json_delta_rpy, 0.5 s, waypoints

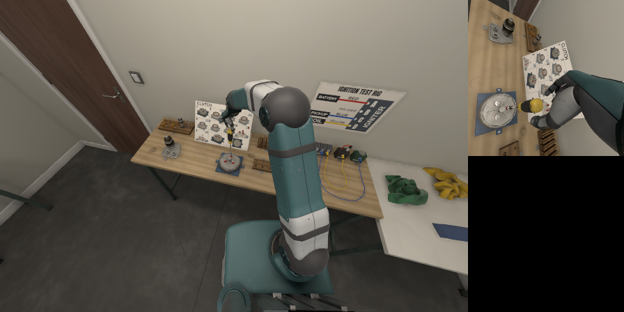R 641 207 320, -9 -19 -98, 85 50 -18, 36, tips 15 13 124, 15 83 126, 6 44 74. Base. Head 1 54. Camera 13 174 925, 59 1 -81, 2 -100 0

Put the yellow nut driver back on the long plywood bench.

{"arm": {"position": {"x": -2.9, "y": 0.7, "z": -31.1}, "rotation": {"roll": -21.8, "pitch": -22.7, "yaw": 35.5}, "grip": 0.36, "thumb": {"thumb_x": 0.0, "thumb_y": -0.1, "thumb_z": 0.0}, "index": {"index_x": 0.0, "index_y": -1.3, "index_z": 0.0}, "middle": {"middle_x": 0.3, "middle_y": 0.0, "middle_z": 0.8}}, "base": {"forward": -0.1, "left": 0.0, "turn_left": 0.0}, "head": {"pan": -0.1, "tilt": -0.1}}
